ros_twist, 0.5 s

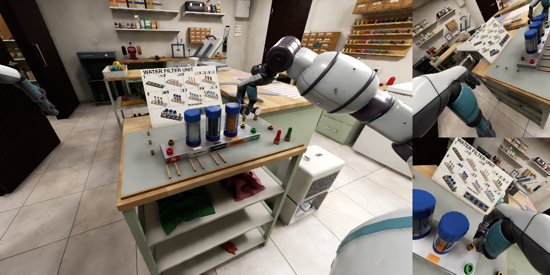R 622 -615 133, 2 -2 -100, 96 -29 2, 14, tips 22 42 152, 33 77 154, 9 77 153. L 797 49 226, 0 -1 -100, -65 76 -1, 119, tips 21 14 152, 30 -130 154, 6 -130 154. Camera 246 -59 390, 64 -56 -52, -66 -75 0

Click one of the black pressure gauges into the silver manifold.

right_twist: {linear: {x: 0.000, y: 0.000, z: -0.013}, angular: {x: 0.00, y: 0.00, z: 0.00}}
right_gripper: {position: 0.000}
right_thumb: {thumb_x: -0.002, thumb_y: 0.002, thumb_z: 0.000}
right_index: {index_x: 0.000, index_y: 0.000, index_z: 0.000}
right_middle: {middle_x: 0.000, middle_y: 0.000, middle_z: 0.000}
left_twist: {linear: {x: 0.000, y: 0.000, z: 0.000}, angular: {x: 0.00, y: 0.00, z: 0.00}}
left_gripper: {position: 0.119}
left_thumb: {thumb_x: 0.000, thumb_y: 0.000, thumb_z: 0.000}
left_index: {index_x: 0.000, index_y: 0.000, index_z: 0.000}
left_middle: {middle_x: 0.000, middle_y: 0.000, middle_z: 0.000}
